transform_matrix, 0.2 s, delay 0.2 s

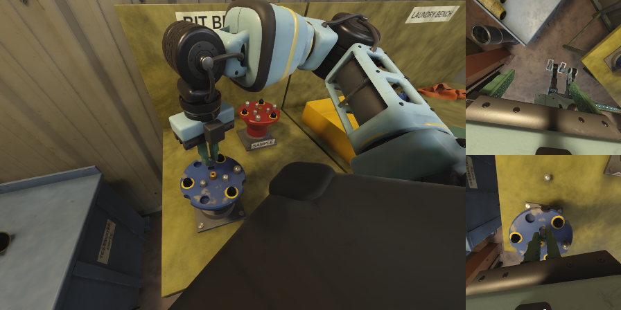R 402 -204 173, 1 0 -100, -14 -99 0, 13. L 315 296 384, 0 0 -100, 0 -100 0, 110. Base. Head -47 46. Camera 192 -59 438, 48 -51 -72, -73 -68 0
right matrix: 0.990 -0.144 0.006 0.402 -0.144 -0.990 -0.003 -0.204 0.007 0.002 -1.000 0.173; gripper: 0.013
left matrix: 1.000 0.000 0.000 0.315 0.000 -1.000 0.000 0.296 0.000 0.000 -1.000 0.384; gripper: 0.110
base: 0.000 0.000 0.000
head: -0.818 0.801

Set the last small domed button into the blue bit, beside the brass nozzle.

right matrix: 0.990 -0.143 0.008 0.403 -0.143 -0.990 -0.003 -0.204 0.008 0.001 -1.000 0.168; gripper: 0.000
